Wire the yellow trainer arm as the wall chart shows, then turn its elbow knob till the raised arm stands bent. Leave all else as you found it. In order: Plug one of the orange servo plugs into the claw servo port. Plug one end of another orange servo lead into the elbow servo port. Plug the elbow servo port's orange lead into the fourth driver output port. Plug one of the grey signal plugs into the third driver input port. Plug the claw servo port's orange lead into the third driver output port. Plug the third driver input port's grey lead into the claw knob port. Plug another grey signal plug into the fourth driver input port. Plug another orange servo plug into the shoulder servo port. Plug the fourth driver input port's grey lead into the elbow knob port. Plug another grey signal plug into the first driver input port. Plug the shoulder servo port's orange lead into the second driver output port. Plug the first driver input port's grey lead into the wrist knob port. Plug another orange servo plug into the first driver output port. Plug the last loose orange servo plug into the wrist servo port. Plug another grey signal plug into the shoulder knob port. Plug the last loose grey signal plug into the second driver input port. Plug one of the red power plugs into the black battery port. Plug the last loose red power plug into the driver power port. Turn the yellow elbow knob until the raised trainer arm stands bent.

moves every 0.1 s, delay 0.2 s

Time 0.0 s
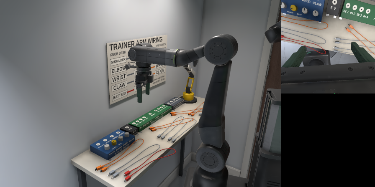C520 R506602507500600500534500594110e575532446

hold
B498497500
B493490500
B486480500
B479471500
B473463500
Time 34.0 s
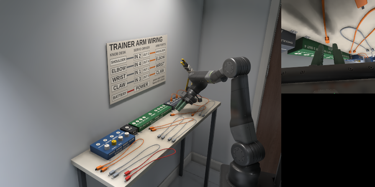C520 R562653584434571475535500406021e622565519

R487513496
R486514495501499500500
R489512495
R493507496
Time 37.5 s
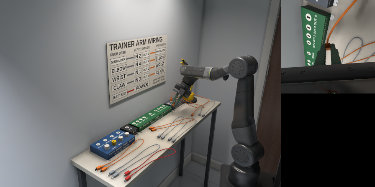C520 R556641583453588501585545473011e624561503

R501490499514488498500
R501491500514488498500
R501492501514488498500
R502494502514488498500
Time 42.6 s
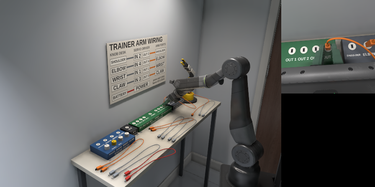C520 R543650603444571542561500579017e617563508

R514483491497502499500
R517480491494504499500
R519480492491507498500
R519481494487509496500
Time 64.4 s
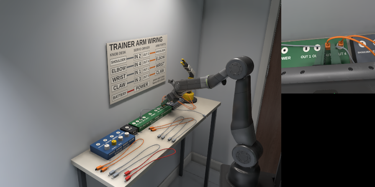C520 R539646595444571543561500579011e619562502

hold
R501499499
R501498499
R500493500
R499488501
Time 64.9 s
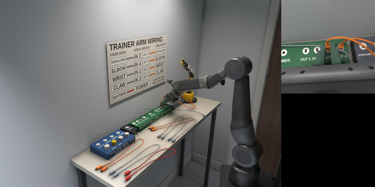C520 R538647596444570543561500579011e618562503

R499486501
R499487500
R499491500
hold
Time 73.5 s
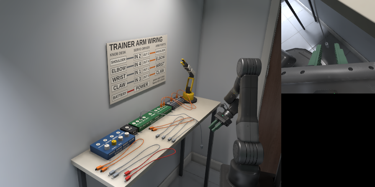C520 R617683570425564481475500597030e643569530

hold
hold
hold
hold
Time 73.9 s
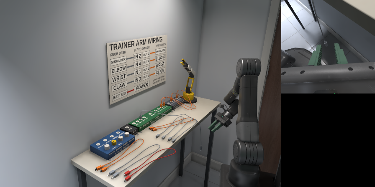C520 R617683570425564481475500597030e643569530

hold
hold
hold
hold
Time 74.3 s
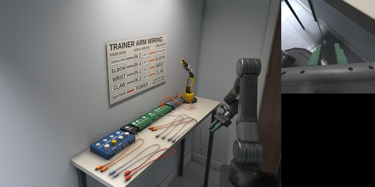C520 R617683570426564481475500597030e643569530

hold
hold
hold
hold
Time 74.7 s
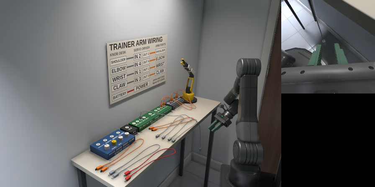C520 R617683570425564481475500597030e643569530

hold
hold
hold
hold
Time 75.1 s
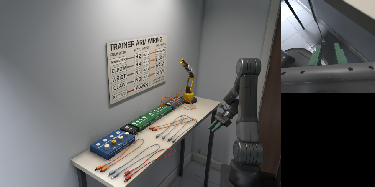C520 R617683570425564481475500597030e643569530

hold
hold
hold
hold
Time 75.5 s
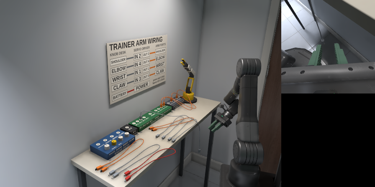C520 R617683570425564481475500597030e643569530

hold
hold
hold
hold
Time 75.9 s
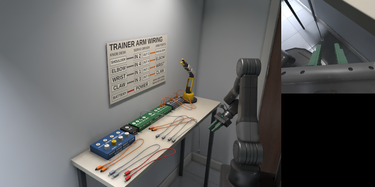C520 R617683570425564481475500597030e643569530

hold
hold
hold
hold
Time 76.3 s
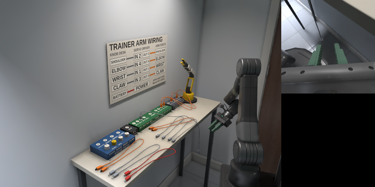C520 R617683570425564481475500597030e643569530

hold
hold
hold
hold
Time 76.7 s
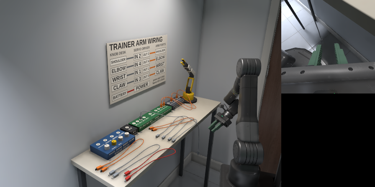C520 R617683570425564481475500597030e643569530

hold
hold
hold
hold
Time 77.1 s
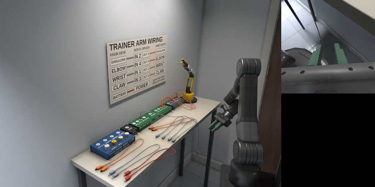C520 R617683570425564481475500597030e643569530

hold
hold
hold
hold
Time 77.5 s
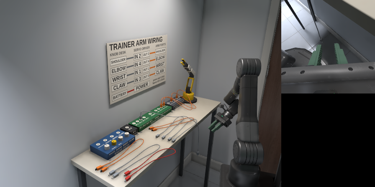C520 R617683570425564481475500597030e643569530

hold
hold
hold
hold
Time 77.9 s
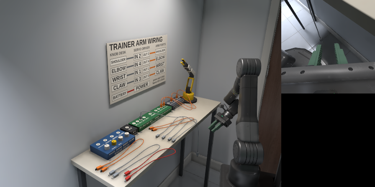C520 R617683570425564481475500597030e643569530

hold
hold
hold
hold
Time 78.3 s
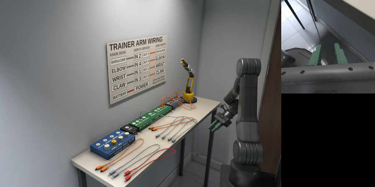C520 R617683570425564481475500597030e643569530

hold
hold
hold
R497505496501501499500
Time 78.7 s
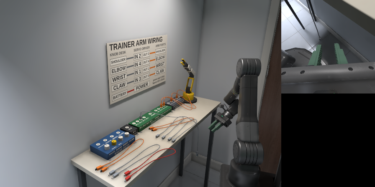C520 R617683570425564481475500597030e643569530

R493512492502502499500
R487522487502504499500
R482530482502505499500
R480534479503506498500
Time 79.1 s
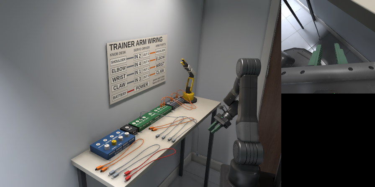C520 R616685569426565482476500597030e642569530

R479536478503507498500
R480536478503507498500
R482533479503506498500
R486524484503504498500
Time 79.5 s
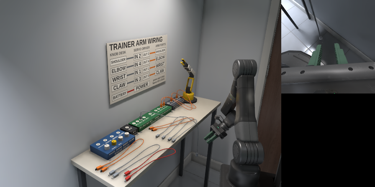C520 R607701560426566492485496599030e640572537

R491515490502502499500
R496507495
R499502498500501500500
hold
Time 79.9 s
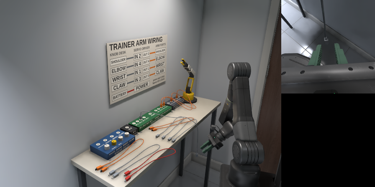C520 R601712553427568499492492599030e638578546

hold
hold
hold
hold
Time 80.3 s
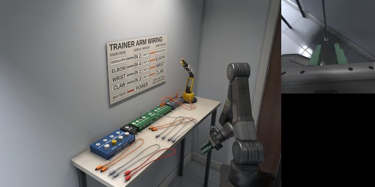C520 R600712553427568500493493599030e638578547

R499500501
hold
hold
hold
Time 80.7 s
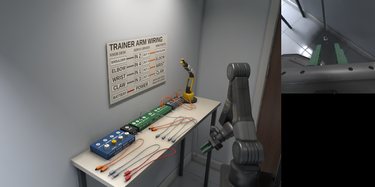C520 R600712553427568500493493599030e638578547

R496503497
R490508495499500500500
R485513494
R483515493499500500494
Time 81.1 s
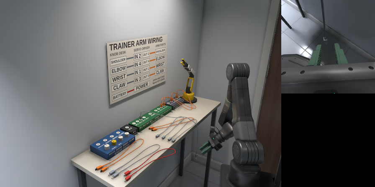C520 R599713553427568499492493599030e637579547

R486512495
R490507498
R495503499500500500504
hold
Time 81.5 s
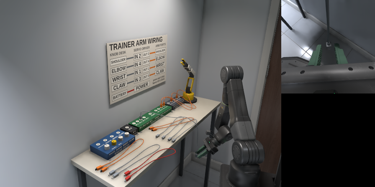C520 R593719551427568498492494600024e632584554

hold
R500500500501500500476
hold
hold
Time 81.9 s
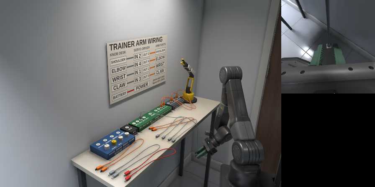C520 R592720551427568498492494600014e631585555

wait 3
R505491498
R510480497
R517466496
R521456496
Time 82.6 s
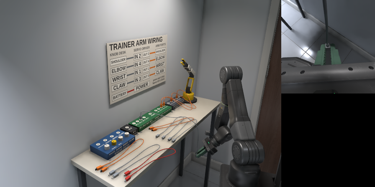C520 R592719551427568499492494600011e632584554

R520450496
R515448497
R511446498
R507444499
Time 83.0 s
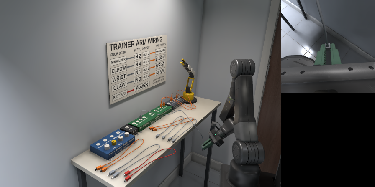C520 R601701549427568499493493600011e637568529

R505444499
R504444499
R500445502
R495446506499502501500
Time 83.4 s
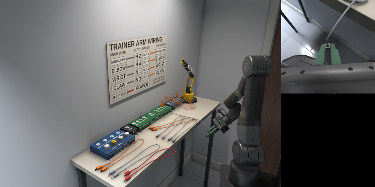C520 R605680549427569499493493600011e637559496

R487449512499504501500
R480451516499505501500
R475451518500506501500
R474452519500506501500
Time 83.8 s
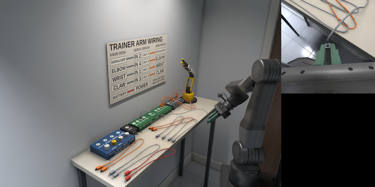C520 R603654551427569501496494600011e637559474

R471458519500506501500
R466465521500506501500
R459473522500506501500
R455480524500506501500
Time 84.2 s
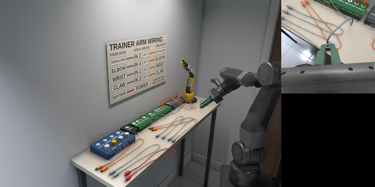C520 R592634559428569507505495600011e641560467

R452482524500506501500
R452483524500507501500
R452483524500507501500
R452484521500506501500
